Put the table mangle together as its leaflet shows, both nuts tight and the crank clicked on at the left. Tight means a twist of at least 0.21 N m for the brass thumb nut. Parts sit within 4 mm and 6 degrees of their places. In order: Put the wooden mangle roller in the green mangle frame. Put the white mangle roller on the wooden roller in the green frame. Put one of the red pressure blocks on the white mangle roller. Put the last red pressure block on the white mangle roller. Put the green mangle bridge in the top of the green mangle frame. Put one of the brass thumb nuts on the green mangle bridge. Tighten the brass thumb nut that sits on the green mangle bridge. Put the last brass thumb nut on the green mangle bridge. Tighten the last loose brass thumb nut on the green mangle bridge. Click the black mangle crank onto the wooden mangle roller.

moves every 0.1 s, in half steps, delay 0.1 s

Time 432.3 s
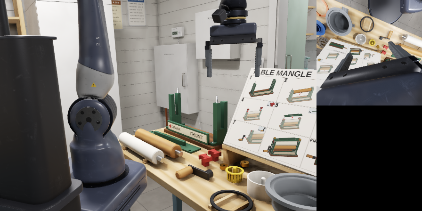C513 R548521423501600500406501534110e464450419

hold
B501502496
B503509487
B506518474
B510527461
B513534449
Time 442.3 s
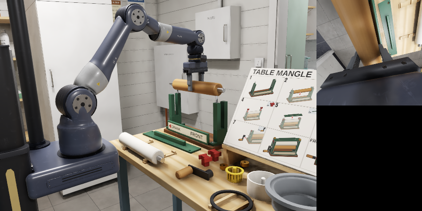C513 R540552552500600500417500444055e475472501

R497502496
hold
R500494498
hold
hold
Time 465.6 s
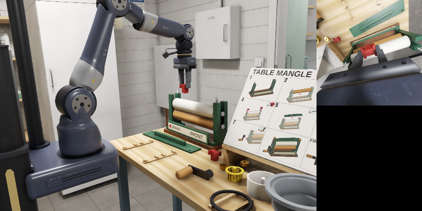C513 R525541543500600500450501586038e462461492

R479460597502496500500
R480464599502496500500
R478470600500496500500
R478482602500494502500
R479494597502494502500
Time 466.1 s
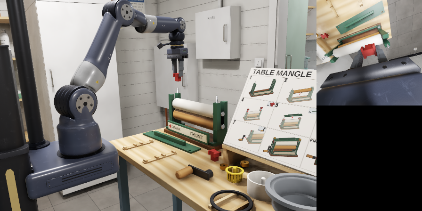C513 R519533571500600499446500584038e464469507

R482516579502496500500
R486536557502496500500
R493554530
R498562511
R500554498
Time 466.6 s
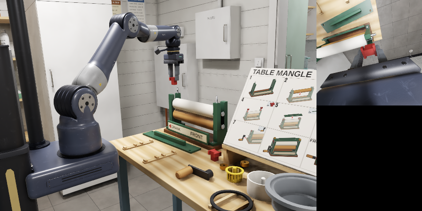C513 R516544585500600500444500583038e467477517

R499542496
R499522496
hold
R499498496
hold
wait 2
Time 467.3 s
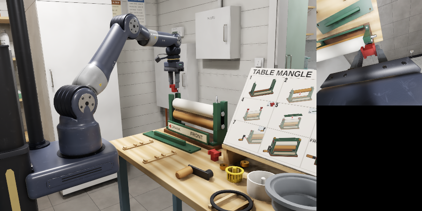C513 R516550585500600501444499583038e467478518

hold
hold
R499496496
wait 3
R499508496
R499516496
R500522498
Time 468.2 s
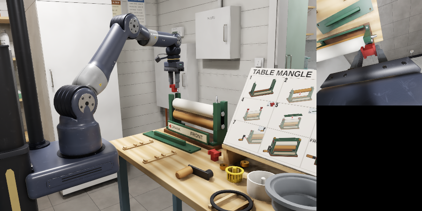C513 R516552585500600500444499583038e467478518

R500520498
R499520496
R499520496
R500522498
R500520498
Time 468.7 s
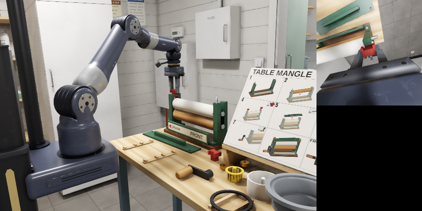C513 R516557585500600500444499583038e468479519

R500518498
R499516496
R497510496
R500502498
hold
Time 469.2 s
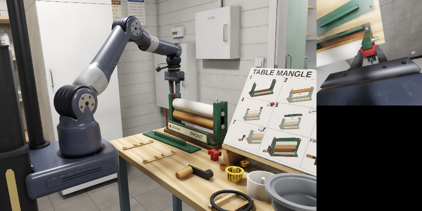C513 R516562585500600500444500583038e468480519

hold
R498500498500500500518
hold
R500498498
hold
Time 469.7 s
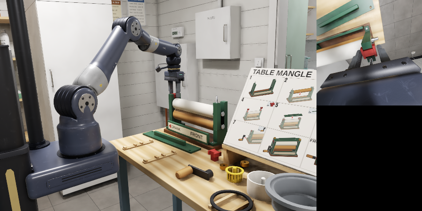C513 R516562585500600500444500583056e468480519

hold
hold
R499476496
R499454494500500500493
R503432481500502500500
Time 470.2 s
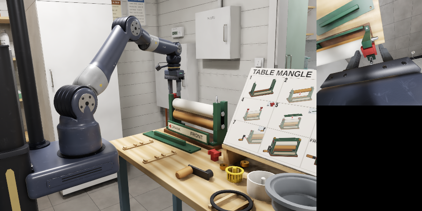C513 R516557585500600500444500583053e468479518

R510422464
R518436434502504500500
R524460408500508500500
R527484391500514500500
R526500389500520500500
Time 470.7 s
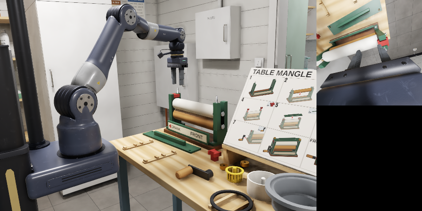C513 R522544566500600501449499586049e465468505

R526512389500526500500
R525518392498530500500
R523524392498534500500
R523528392500536498500
R523532394500538498500
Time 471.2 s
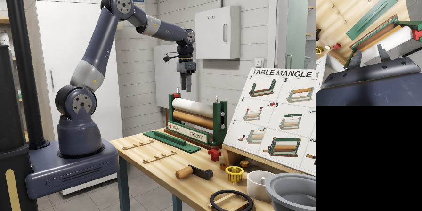C513 R530551534500600501480499598049e464462490

R525538396498544500500
R526544400498550500500
R527550404500556500500
R528556409500566500500
R529564415498574498500
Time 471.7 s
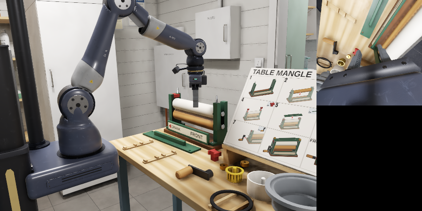C513 R537563510500600501527499596049e469462482

R532570421498578498500
R531578427500580500500
R527582438500574500500
R520578452498560498500
R511562470498538498500
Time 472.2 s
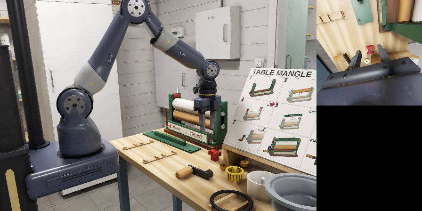C513 R545586491500600500584500554049e483470477

R505546485500518498500
R501524494
R500506498500502500500
hold
hold
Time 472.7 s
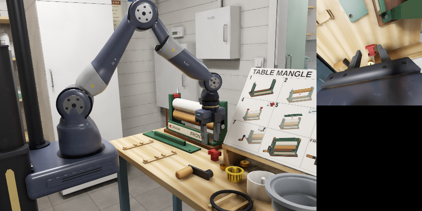C513 R546591490500600500587500549049e487473477

hold
hold
hold
R498500500
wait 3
R498512500
R498526500
R498536500
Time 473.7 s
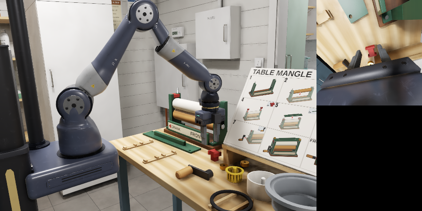C513 R546595490500600500587500549049e488474477

R500540500
R500536500
R500528498
R498514498
hold
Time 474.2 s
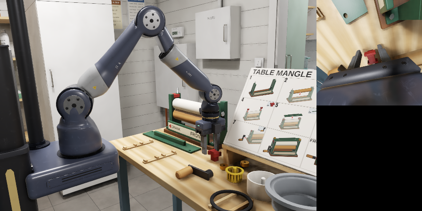C513 R546602490500600500587500549049e493479478

hold
R500498500500500500460
R500498500500500500460
R498498498500500500460
R498498498500500498461
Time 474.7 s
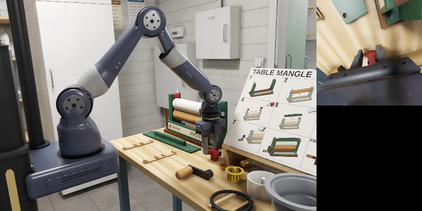C513 R546602490500600500587500549033e492479478

hold
hold
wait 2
R500480500
R500458500
R501434504
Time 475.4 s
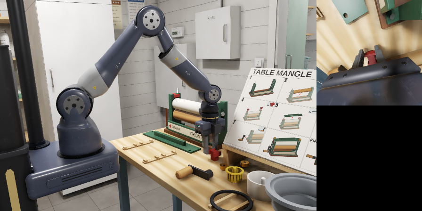C513 R546599490501600500587499549032e490476478

R503418508500498502500
R506408513
R508404519500498500500
R510400523
R513398524500498500500
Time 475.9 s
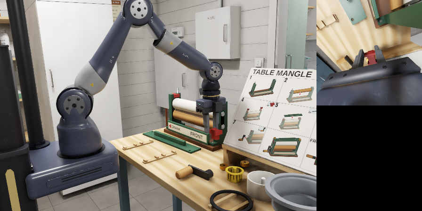C513 R547576494501600500586499551032e479467477

R513400526500496500500
R513402528
R515400528500498500500
R516402530500496502500
R517404536
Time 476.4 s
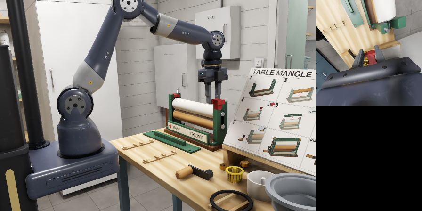C513 R551548501501600500585499553032e474464479

R518412543500498500500
R521438559500498500500
R522472575500496500500
R518514574
R511546561502498500500
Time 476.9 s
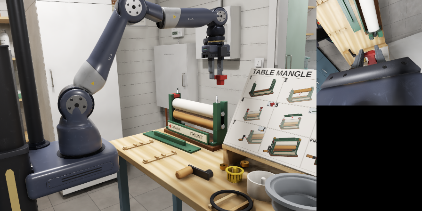C513 R557533519500600499583500555032e479469486

R505562536502498500500
R500564512
R500554498
R500542498
R498522498
